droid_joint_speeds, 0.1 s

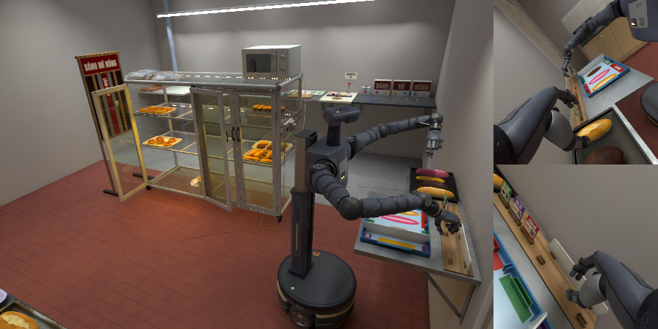R joints 95 50 -95 97 76 -41 20, 638 -163 96, 19 9 -98, 81 55 21, 24, tips 15 27 125, 24 66 125, 7 67 126, -10 40 66, -22 39 59. L joints 99 72 -77 74 138 -96 -67, 486 392 232, 4 -25 -97, -14 96 -26, 68, tips 15 -5 124, 24 -88 126, 6 -88 125, -10 -40 66, -21 -39 60. Torso joints 645. Base. Camera 564 -1518 959, -53 73 -42, 82 57 -5

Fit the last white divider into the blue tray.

[-0.07, -0.32, 0.04, -0.23, -0.79, -0.27, 1.13, 0.75, 0.000, 0.000, 0.000, 0.000, 0.000, 0.000, 0.000, 0.000, 0.000, 0.000, 0.000, 0.000, 0.000, 0.000, 0.000, 0.00, 0.00, 0.00, 0.00, 0.00, 0.00, 0.00, 0.30, 0.000, 0.000, 0.000, 0.000, 0.000, 0.000, 0.000, 0.000, 0.000, 0.000, 0.000, 0.000, 0.000, 0.000, 0.000, 0.000, 0.000, 0.000, 0.00]
